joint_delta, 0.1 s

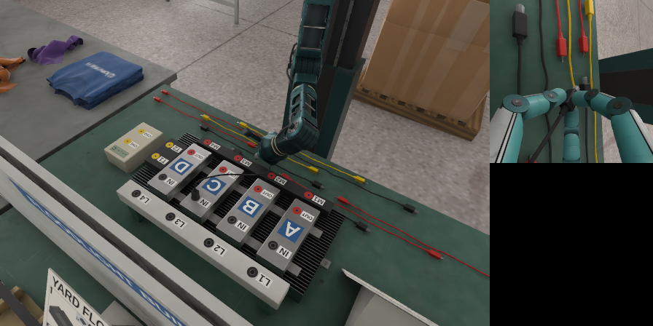R joints -27 -5 94 -37 -102 -145, 243 -7 53, -57 -39 -72, -79 51 35, 11, tips 0 -16 152, 8 5 151, -13 8 152. Torso joints 811. Base. Camera 890 317 769, -56 -37 -74, -57 82 3

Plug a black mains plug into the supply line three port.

R500500500500500500489t500523487i476486482m528484480 B500500500
